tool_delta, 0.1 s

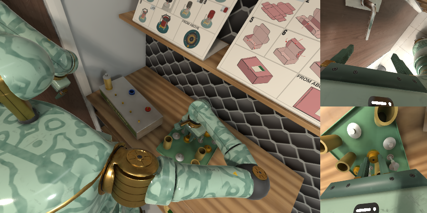R 192 699 406, 0 100 -1, -59 1 81, 26. L -420 489 501, -63 74 24, 60 65 -47, 110. Base. Camera 772, 6 76 64, 100 -8 0

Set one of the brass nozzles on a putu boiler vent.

R517544474500500472474 L500500501 B500500500
